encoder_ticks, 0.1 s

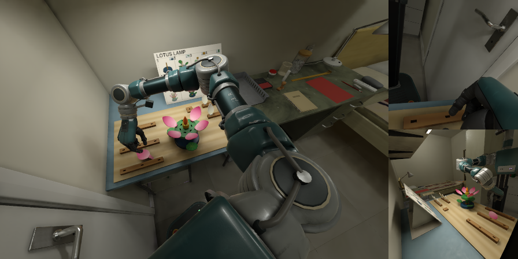R joints 86 29 -102 84 128 -79 -78, 451 -25 122, -18 -13 -97, -62 79 1, 10, tips 15 29 124, 15 65 125, 6 44 74, -10 40 66, -22 39 59. Torso joints 734. Base. Head -37 55. Camera 113 -46 624, 45 -35 -82, -61 -79 0
3025,2382,889,3001,3507,1154,1159,10,15,29,124,15,65,125,6,44,74,-10,40,66,-22,39,59,734,0,0,2048,1622,2676

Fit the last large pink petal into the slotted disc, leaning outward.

2997,2255,857,2789,3554,1044,1159,9,15,29,124,16,65,125,6,44,72,-10,40,64,-21,39,58,732,0,0,2048,1624,2675
